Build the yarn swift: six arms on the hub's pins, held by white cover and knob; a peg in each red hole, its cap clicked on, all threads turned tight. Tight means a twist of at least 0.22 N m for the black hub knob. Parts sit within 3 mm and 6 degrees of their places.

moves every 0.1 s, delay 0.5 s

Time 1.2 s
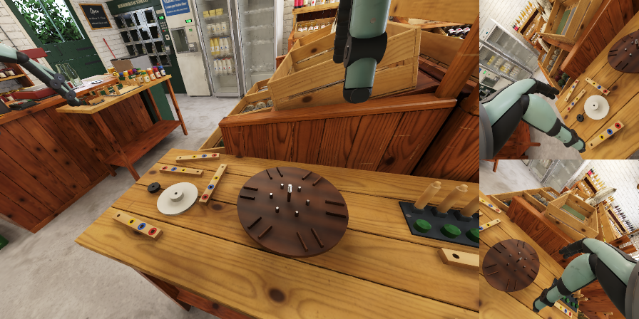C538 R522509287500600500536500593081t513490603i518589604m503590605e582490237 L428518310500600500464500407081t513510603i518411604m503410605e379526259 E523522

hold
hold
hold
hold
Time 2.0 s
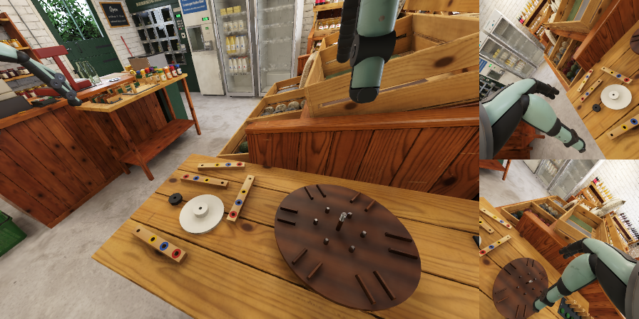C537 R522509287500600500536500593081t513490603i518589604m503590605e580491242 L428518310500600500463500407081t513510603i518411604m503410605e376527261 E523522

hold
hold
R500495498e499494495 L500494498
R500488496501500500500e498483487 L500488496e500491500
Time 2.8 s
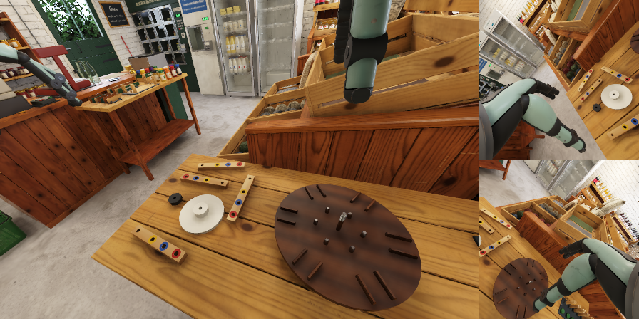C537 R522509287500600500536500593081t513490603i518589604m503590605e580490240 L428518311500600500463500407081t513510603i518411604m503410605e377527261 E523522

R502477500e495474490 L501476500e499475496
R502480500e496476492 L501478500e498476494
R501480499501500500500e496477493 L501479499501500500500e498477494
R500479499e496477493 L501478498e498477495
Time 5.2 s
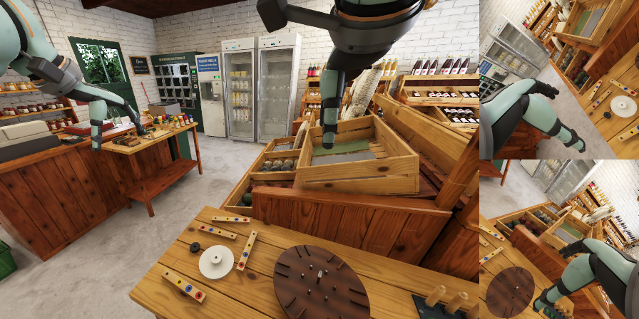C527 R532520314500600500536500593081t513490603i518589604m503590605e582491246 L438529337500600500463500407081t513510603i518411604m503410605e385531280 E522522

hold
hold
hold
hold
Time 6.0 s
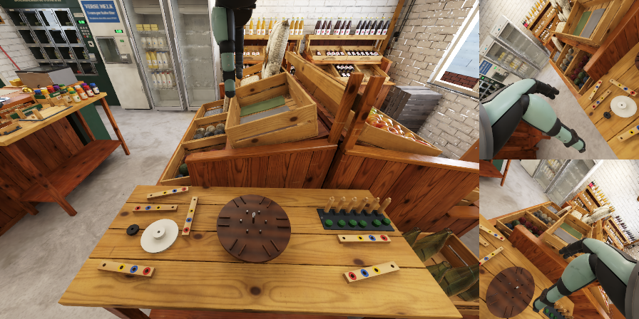C537 R499516320500600500501500600081t513490603i518589604m503590605e570487275 L403525307500600500499500400081t513510603i518411604m503410605e374527235 E501532

R500503499497500504500
R499507499493501509500e506506507
R498512499488502514500e511510510
R496515499484503519500e515516515
R495516499479506525500e520521518
R494514498474509530500e525526519
R495509498469513534500e529531519
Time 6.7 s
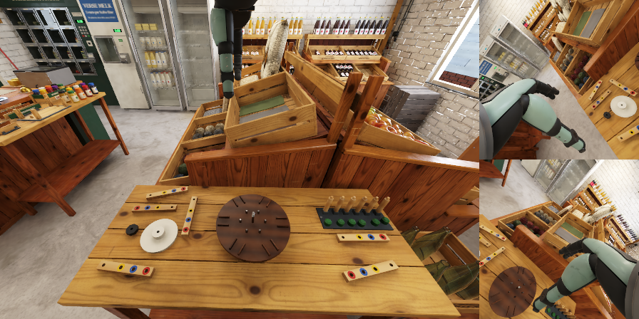C537 R499517319496600497501503600081t513490603i518589604m503590605e572489277 L403525307500600500499500400081t513510603i518411604m503410605e374527235 E501532

R498503500463517538500e533536518
R503495505457522541500
R511487513452526542500e539544509
R522482525446529543500e540545502
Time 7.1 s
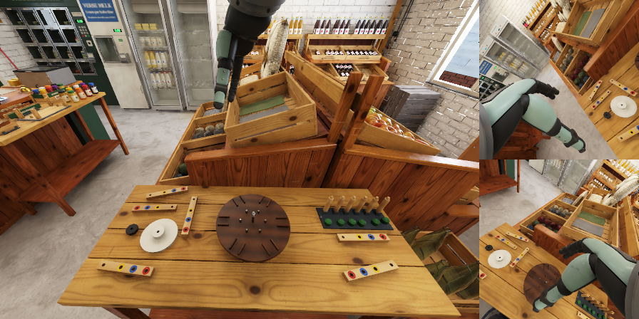C537 R494525318458585468502537593081t513490603i518589604m503590605e581497283 L403525307500600500499500400081t513510603i518411604m503410605e374527235 E501532

R535480538440532544500e541547496
R551486550435534543500
R568498559431534543500
R582514563429534544500
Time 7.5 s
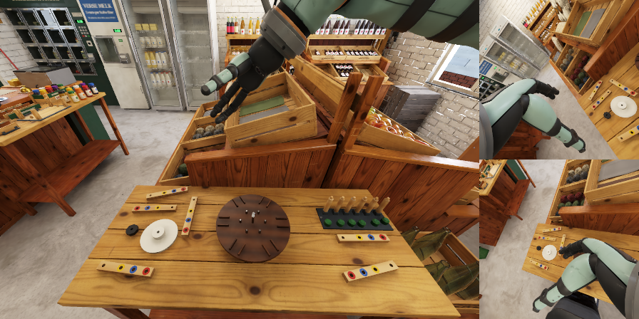C537 R493523320416529454493579561081t513490603i518589604m503590605e596515289 L403525307500600500499500400081t513510603i518411604m503410605e374528235 E501532

R592533560429534544500
R598552550430534544500
R599567535432534544500
R594577517436533543500
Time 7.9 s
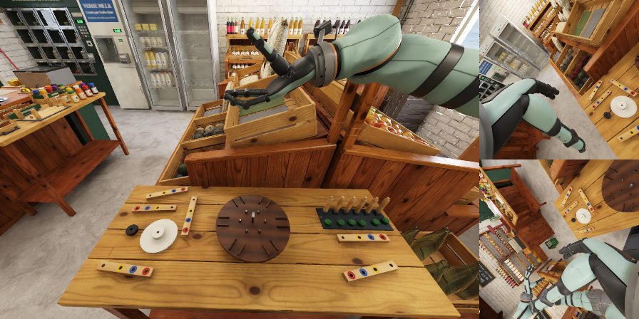C537 R514514344420446526441579483081t513490603i518589604m503590605e614534285 L403525307500600500499500400081t513510603i518411604m503410605e374528234 E501532

R585583499440534542500
R576583482444534539500
R566578469449534535500
R556570459454534531500e508493470
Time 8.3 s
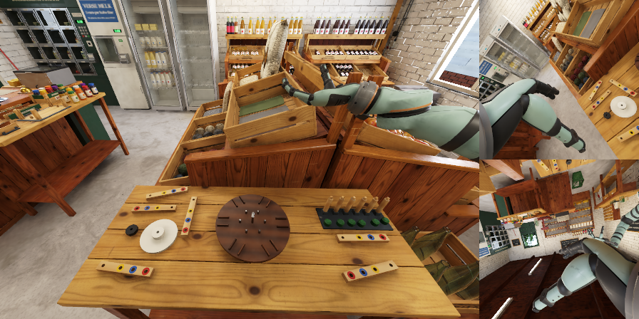C537 R552533368476476594403507477081t513490603i518589604m503590605e628546270 L403525307500600500499500400081t513510603i518411604m503410605e374528234 E501532

R547560452458534527500e506492472
R539549451463533522500e503489478
R530537454470529517500e501488483
R523527460476524512500e500489487
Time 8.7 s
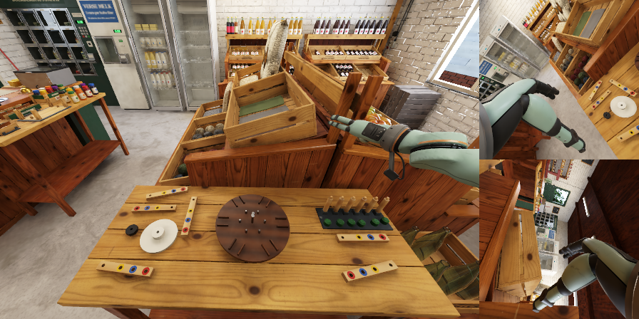C537 R592576363513567573427456553081t513490603i518589604m503590605e635548254 L403525307500600500499500400081t513510603i518411604m503410605e374528235 E501532

R517518468481519508500e500491490
R510511477487514505500
R505505487493507502500
hold
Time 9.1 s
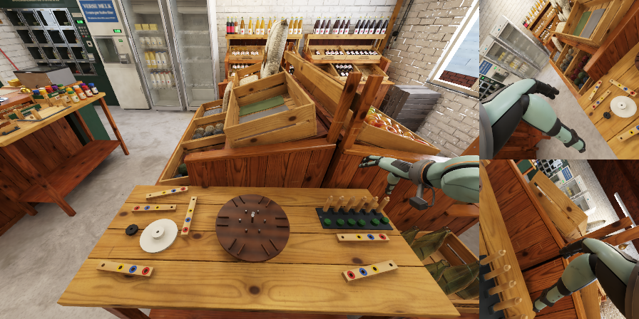C537 R608597344508596526471477593081t513490603i518589604m503590605e636543243 L403525307500600500499500400081t513510603i518411604m503410605e374527235 E501532

R500498498500501500500
R500498499
R500498499500500500500
R500501499t500503501i500497501m500497500 L501501499t500497501i500503501m500503500
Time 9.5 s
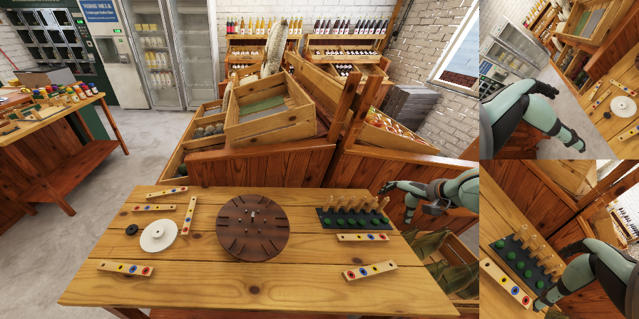C537 R614606331500600500498500600081t513490603i518589604m503590605e636540240 L403525307500600500499500400081t513510603i518411604m503410605e374527235 E501532

R500509499t500509501i500491501m500491500 L503509504t500492501i500509501m500509500
R500520499t500512501i500489501m500488500 L505519511t500488501i500511501m500512500
R500533499t500512500i500488500m500488500 L509531518500501500500t500488500i500512500m500512500
R500543499t500511500i500489500m500488500 L512542523500502500500t500489500i500511500m500512500
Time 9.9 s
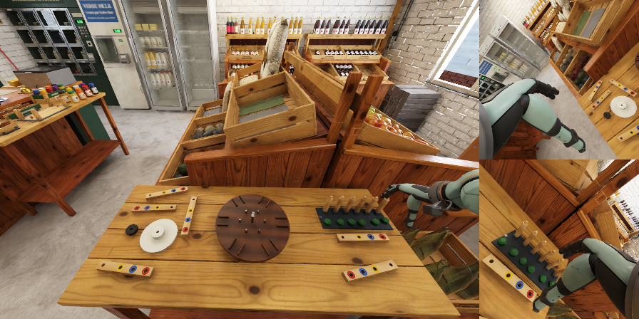C537 R614606331500600500499500600081t513490603i518589604m503590605e636540240 L403525307500600500499500400081t513510603i518411604m503410605e374527235 E501532

R500547499500499500500t500511500i500489500m500488500 L513549524t500489500i500511500m500512500
R500545499t500511500i500493500m500496500 L514552521500501500500t500493500i500504500m500503500
R500535498t500502500i500499500m500499500 L514554517500502500500t501481498i500511499m500506499
R499523498t500503500i500497500m500498500 L513555513t500497500i500502500m500502500
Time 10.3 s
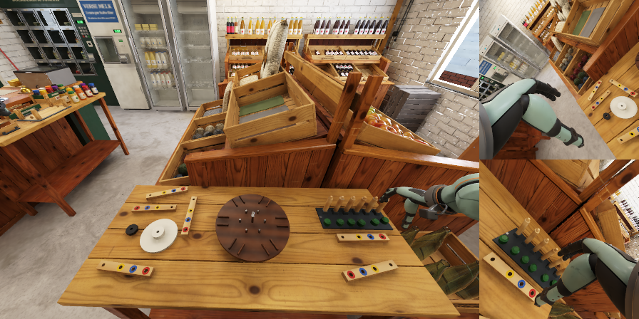C537 R615615331500600500499500600064t513501605i518578606m503578605e637546242 L406533312500600500499500400065t513499605i518422606m504422605e373528235 E501532

R499510498t501515498i500489499m500492499 L512557508501502499500t500489498i500509499m500506499
Rt500501500i500498500m500497500 L512558503501502499500t499506500i500497500m500501500
Rt500507499i500496499m500496499 L511558498501502500500
Rt499493500i500505500m500502500 L510558493t500507501
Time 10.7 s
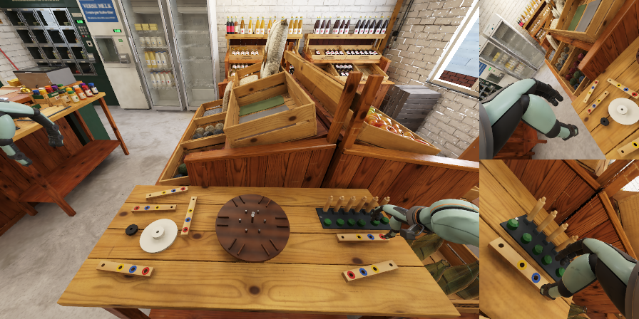C537 R614634330500600500498500600044t513512605i518568606m503570605e637559244 L412556322499600499497499400044t513488604i518432605m504430605e373528237 E501532

R500499499 L510557488
L510556483500502499500
L508555479
L507553476501502500500
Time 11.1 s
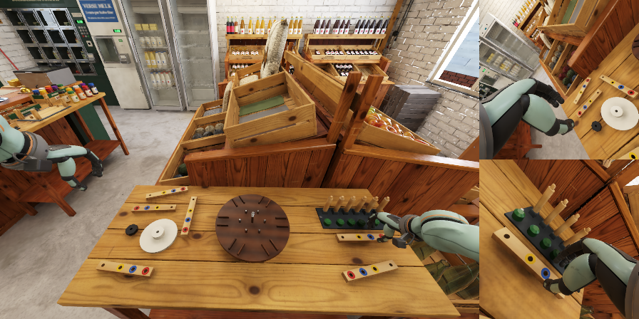C537 R614637330500600500498500600033t513518604i518562605m504565605e637562244 L416579325500600500494499400035t513483604i518437605m504435605e374528240 E501532

L506551472e510500525
L505548470500502500500e511503528
L504542475e511508529
L503535482e517506534
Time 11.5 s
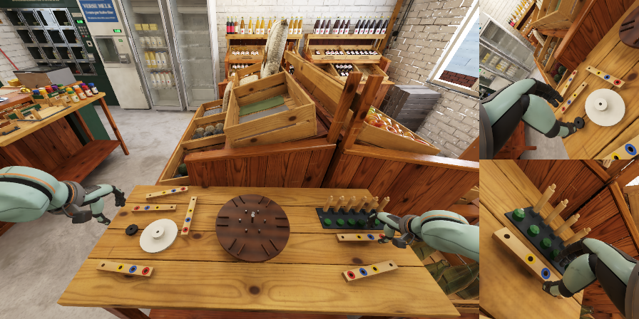C537 R614637330500600500498500600041t512513604i518566605m503566605e637562244 L421608318500600499492499400042t513488604i518433605m504434605e377527246 E501532

L502524491e520502532
L501513497500501500500e519499525
Le510498512
L499499499
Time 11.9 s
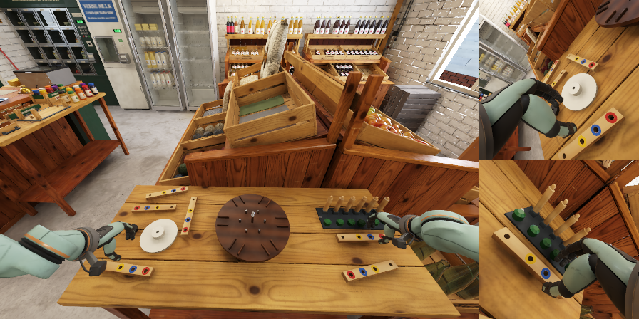C537 R614637330500600500498500600041t512512604i518566605m503567605e637562244 L423627308500600499490499401042t513488605i518433605m504434605e381529258 E501532

hold
R499498499
hold
L500499500
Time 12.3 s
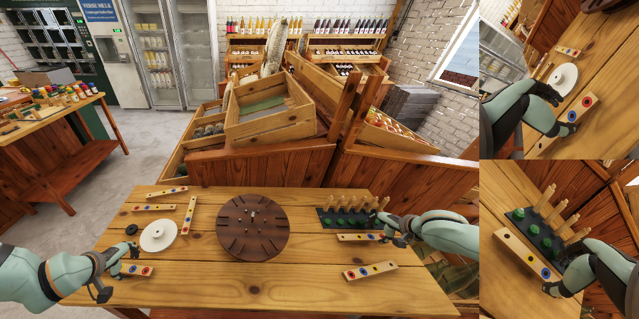C537 R614637330500600500498500600041t512512604i518566605m503567605e637562243 L424637304499600499489499401042t513488605i518433605m504434605e387529268 E501532

R500498499 L500498500
R500497499
R499497499
hold
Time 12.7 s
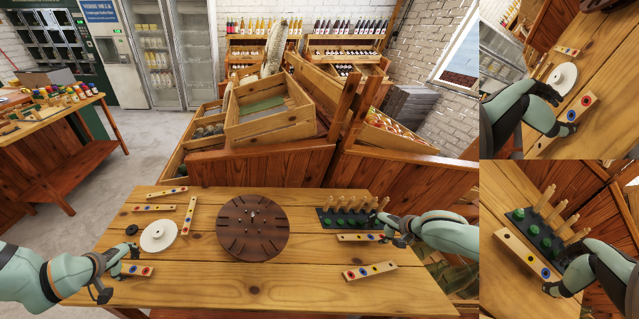C537 R614637330500600500498500600041t512512604i518566605m503567605e637562244 L424637304500600499489499401042t513488605i518433605m504434605e387529268 E501532

hold
L499500499t500498500e504499504
L499505499501500499500t500494500i500505500m500504500e511499513
L500510500t500494500e522500524
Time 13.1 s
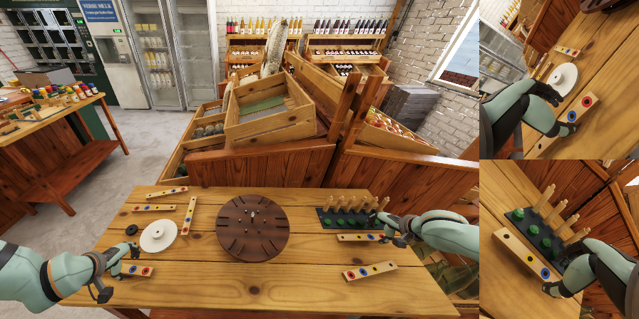C537 R614637330500600500498500600041t512512604i518566605m503567605e637562244 L424637304499600499489499401042t513488605i518433605m504434605e387529268 E501532

L500507500t500495500i500505500m500504500e518499519
L499502499t500496500i500505500m500504500e506502506
L499499499t500496500i500505500m500504500
Lt500496500i500505500m500504500
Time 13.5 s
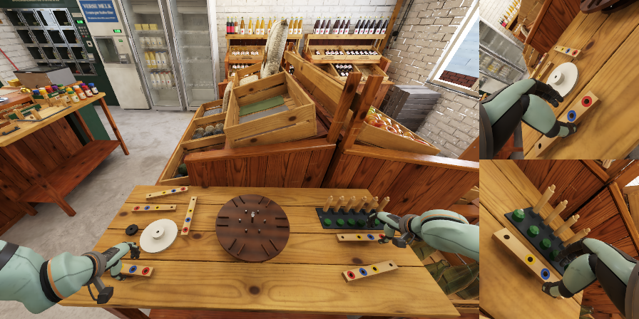C537 R614637330500600500498500600041t512512604i518566605m503567605e637562244 L424638304500600500489500401040t513487605i518434605m504434605e389528270 E501532

Lt500496500i500505500m500504500
Lt500496500i500505500m500504500
Lt500495500i500505500m500504500
Li500505500m500504500
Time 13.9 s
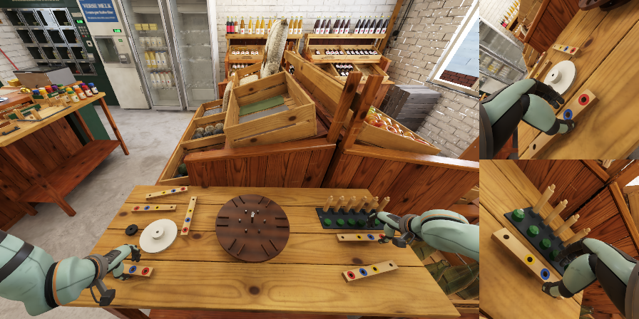C537 R614637330500600500498500600041t512512604i518566605m503567605e637562244 L424640304500600500489500401030t513482605i518440605m504439605e393528274 E501532

Lt500495500i500505500m500504500
Lt500495500i500505500m500504500
Lt500495500i500505500m500504500
Lt500495500i500505500m500504500
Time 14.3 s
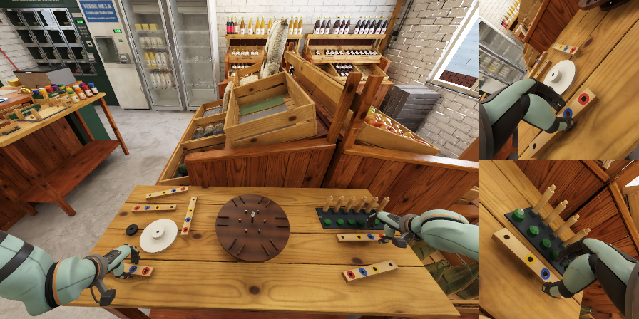C537 R614637330500600500498500600041t512512604i518566605m503567605e637562244 L424640304500600500489500401020t513477605i518446605m504444605e394528275 E501532

Lt499495500i500505500m500504500
Lt499498500i500503500m500500501
L499493499t500508500i500490500m500494501e497496495
L499486499t500515500i500485500m500487500e492490488
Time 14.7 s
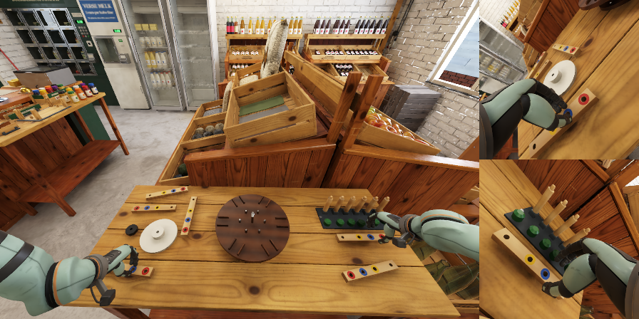C537 R614637330500600500498500600041t512512604i518566605m503567605e637562244 L424640304500600500489500401008t513471605i518452605m504449605e394528275 E501532

L500477499t500519500i500479500m500486500e489486480
L500470499m500487500e487482473
L500471499m500492500e489484474
L500477499e491488479
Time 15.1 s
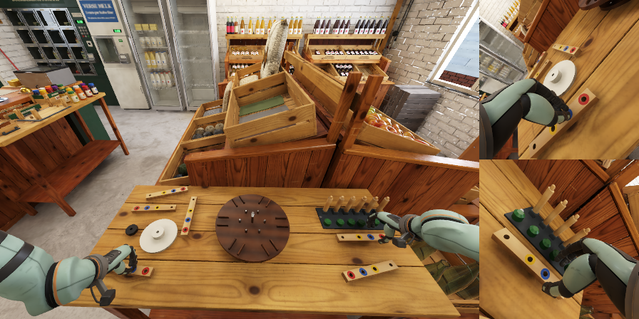C537 R614637330500600500498500600041t512512604i518566605m503567605e637562244 L424640304500600500489500401001t513467605i518456606m504451605e393528274 E501532

L499486499e496494488
Le499498496
Lt500501500
hold
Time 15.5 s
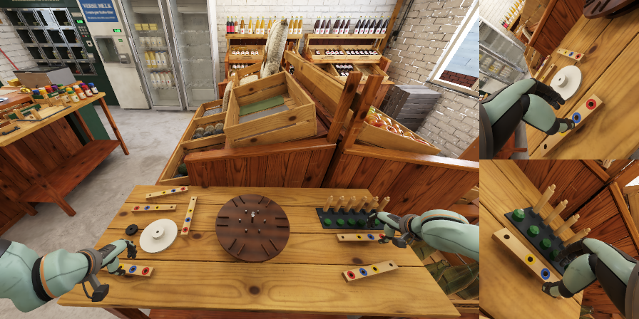C537 R614637330500600500498500600041t512512604i518566605m503567605e637562244 L424628304500600500489500401039t512486605i518435606m504435606e388521263 E501532

hold
hold
hold
L499498498
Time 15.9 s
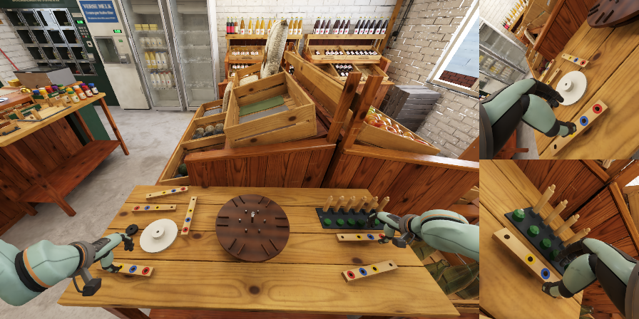C537 R614637330500600500498500600041t512512604i518566605m503567605e637562244 L424625304500600500489500401041t512487605i518434606m504433605e386519260 E501532

hold
L500499499500500501500
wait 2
L499498499
L496496501501499500500e495502494
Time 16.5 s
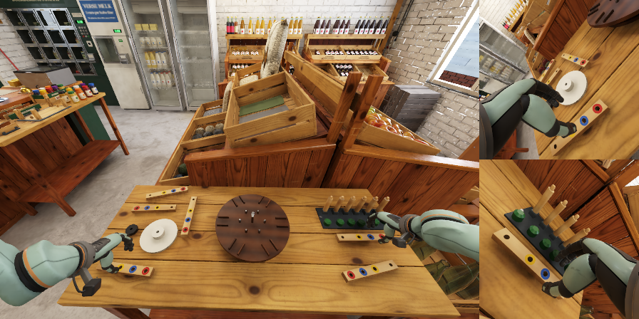C537 R614637330500600500498500600041t512512604i518566605m503567605e637562244 L424625304500600500489500401042t512488605i518434606m504433605e386519259 E501532

L491493504504497501500e489505487
L484489507506495503500e484508480
L477486509508493505500e478513471
L472484508509492505500e476520464
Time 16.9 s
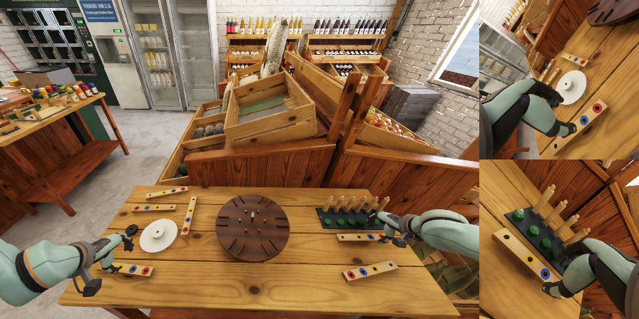C537 R614637330500600500498500600041t512512604i518566605m503567605e637562244 L424625304499600500489500401042t512488605i518434606m504433605e387519260 E501532

L471487504508491505500e474530459
L474491500505490505500e475541457
L479497496502491504500e478551458
L489504493498495502500e484560463
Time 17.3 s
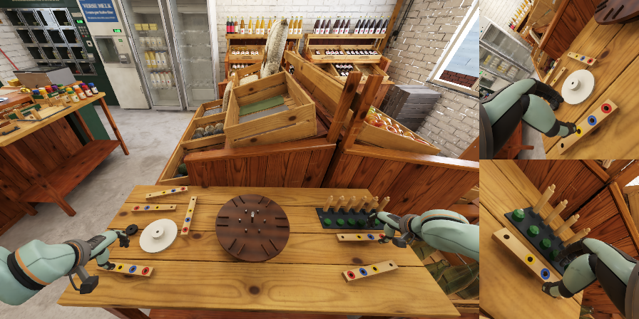C537 R614637330500600500498500600041t512512604i518566605m503567605e637562244 L417621308495600508496508400042t512488605i518434606m504433605e380523251 E501532

L502509492495499499500e491565472
L513512492494502497500e499569479
L523512493493507495500e506567487
L529511495493510494500e511562494
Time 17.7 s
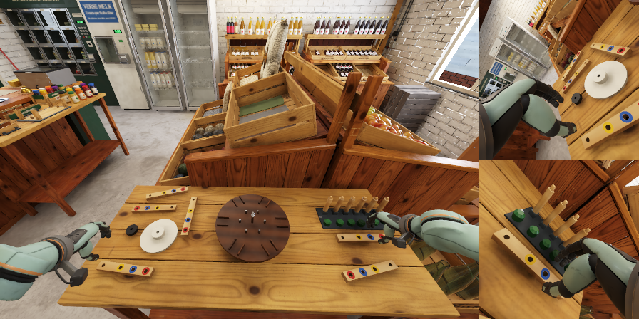C537 R614637330500600500498500600041t512512604i518566605m503567605e637562244 L407617309487598514507515401042t512488605i518434606m504433605e369540232 E501532

L530508496495511494500e514552499
L527505497497510495500e514540502
L521502498498508496500e511528503
L512500499499505497500e507515503
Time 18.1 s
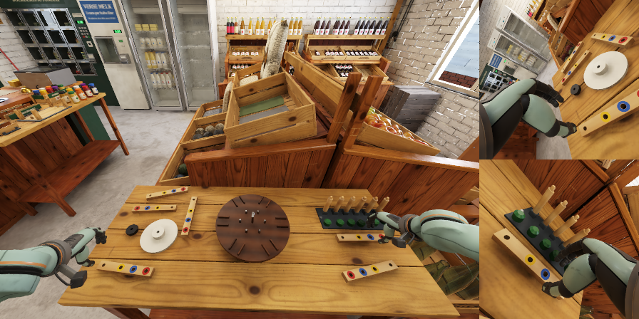C537 R614637331500600500498500600041t512512604i518566605m503567605e637562244 L409622306490599507507508401042t512488605i518434606m504433605e369570223 E501532

Le502505501
hold
L499499499500500500500
hold
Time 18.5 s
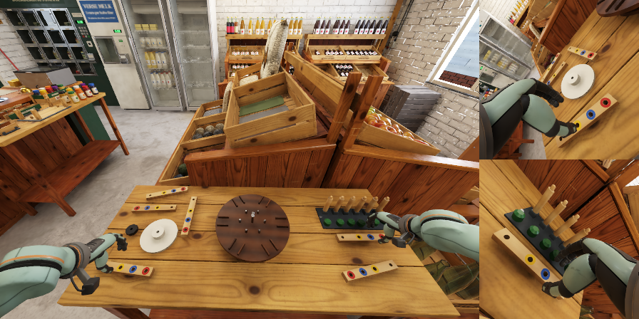C537 R614637331500600500498500600041t512512604i518566605m503567605e637562244 L423626305499600500491500400042t512488605i518434606m504433605e374588223 E501532

L500501499
L500511499
L500520499
L500524499
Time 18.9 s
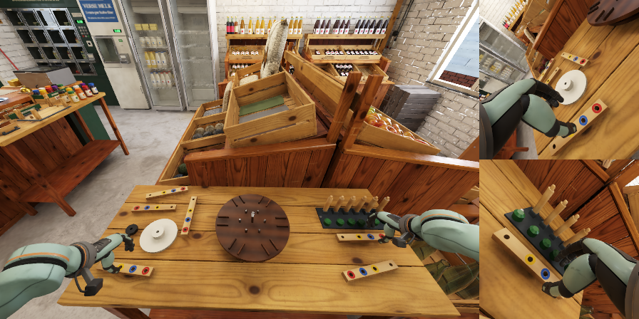C537 R614637330500600500498500600041t512512604i518566605m503567605e637562244 L424626304500600500489500401042t512488605i518434606m504433605e375589223 E501532

L500522499
L500512499
L500503499
hold
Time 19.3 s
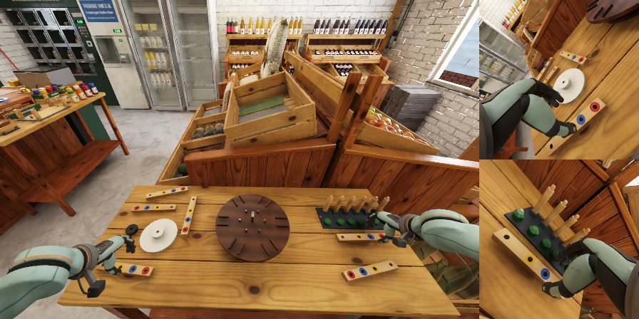C537 R614637331500600500498500600041t512512604i518566605m503567605e637562244 L424631304500600500489500401042t512488605i518434606m504433605e376592222 E501532

hold
hold
L499500499t500499500i500502500m500501500
L499505500t500495500i500506500m500505500
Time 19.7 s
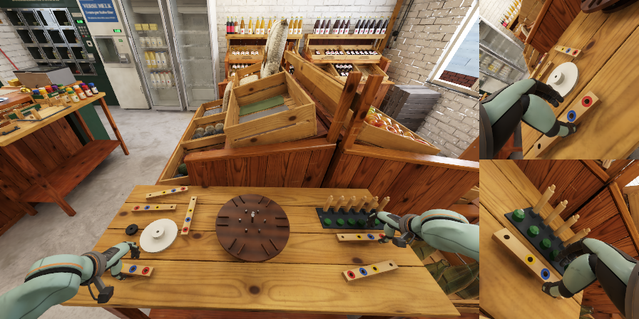C537 R614637331500600500498500600041t512512604i518566605m503567605e637562244 L424637304500600500489500401042t512488605i518434606m504433605e379596220 E501532

L499511500
L499513499t500494500i500506500m500505500
L500512499t500495500i500507500m500505500
L500508499t500495500i500507500m500505500
L499504499t500495500i500507500m500505500
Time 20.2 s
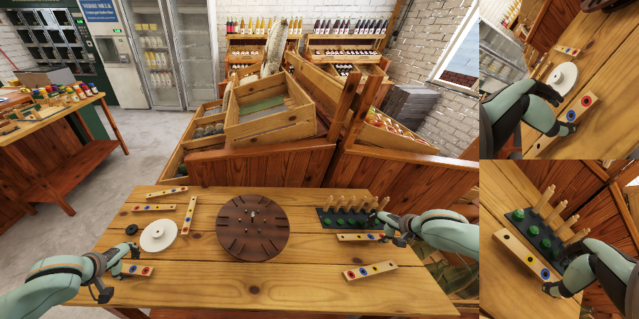C537 R614637331500600500498500600041t512512604i518566605m503567605e637562244 L424639305500600500489500401037t512486605i518437606m504436605e379596220 E501532

Lt500494500i500507500m500505500
L500500499t500499500i500502500m500505500
Li500501499m500506500
Lt501493498i500508498m500502499
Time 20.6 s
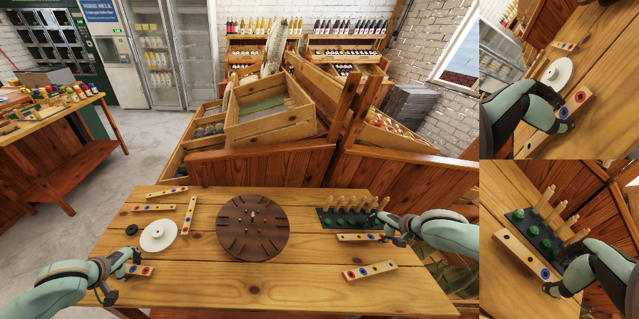C537 R614637331500600500498500600041t512512604i518566605m503567605e637562244 L424644305500600500489500401026t513481605i518444606m504441605e381599219 E501532

Lt502482495i499513496m500503498
Lt503473491i499518494m500505497
Lt503472490i499519493m500507497
hold
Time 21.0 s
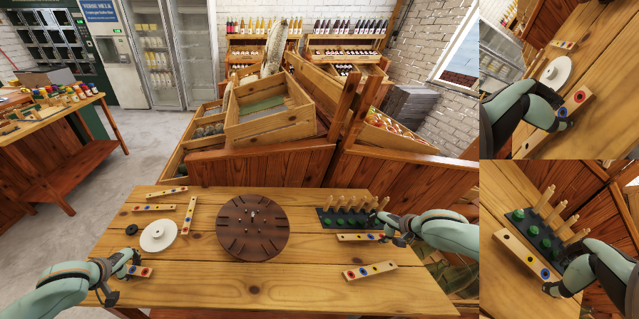C537 R614637331500600500498500600041t512512604i518566605m503567605e637562244 L424644305500600500489500401022t512480605i518446606m504446606e381599219 E501532

hold
hold
L500489500500502500500
L502478501500503500500
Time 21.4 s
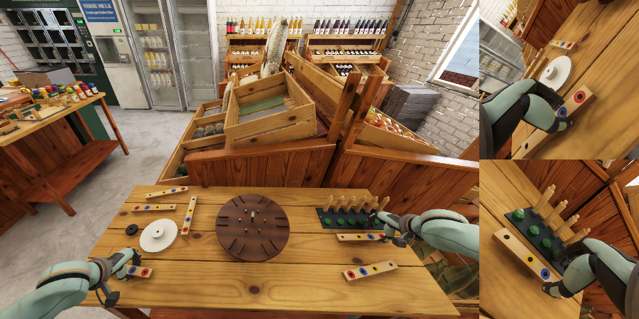C537 R614637331500600500498500600041t512512604i518566605m503567605e637562244 L424645305500600500489500401019t512478605i519448606m504446605e381599219 E501532

L512469505500506500500
L524465509500510500500
L537469514500512500500e501501543
L546475517500512500500e511510552
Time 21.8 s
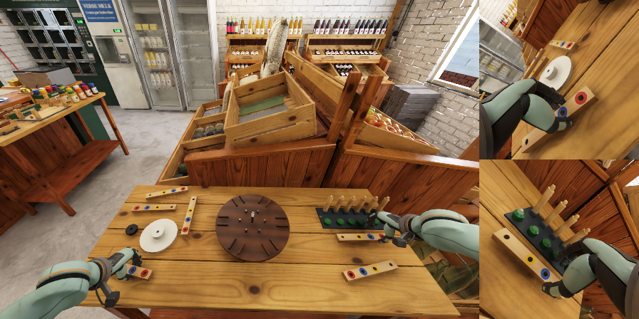C537 R614637331500600500498500600041t512512604i518566605m503567605e637562244 L424642305500600500487500401018t512478605i520449606m504446605e380598219 E501532

L551477516500512500500e516511556
L552478514500513500500t506473490i496518492e521509556
L552480512500513499500
L553482509500513499500
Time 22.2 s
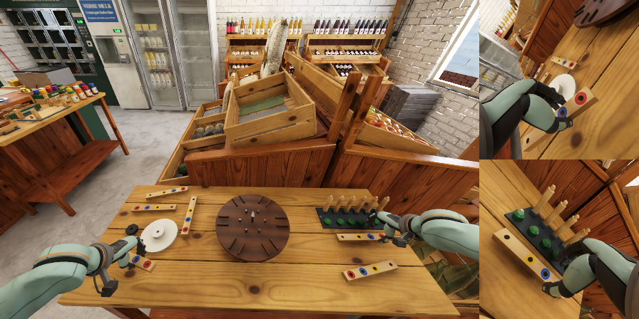C537 R614637331500600500498500600041t512512604i518566605m503567605e637562244 L434630309500600500475500403018t511478605i520449606m504446605e378595232 E501532

L554483505500513499500
L555483503500512499500
L555483501500512499500e541502542
L555484498500513499500t501474490e543502536
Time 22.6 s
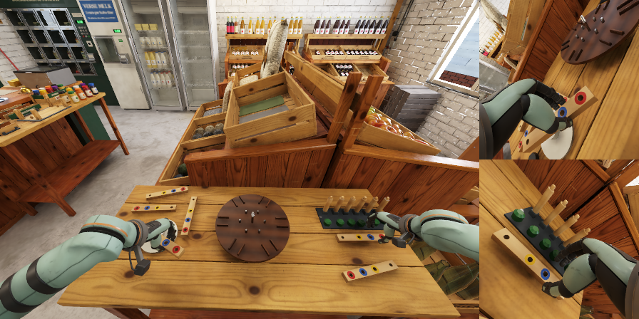C537 R614637331500600500498500600041t512512604i518566605m503567605e637562244 L456622316499600500457499410018t513478605i517448606m503446605e387599257 E501532

L555489494500513499500e544501530
L555494490500512499500e545501524
L554497487500512499500e545503519
L554499486500512499500
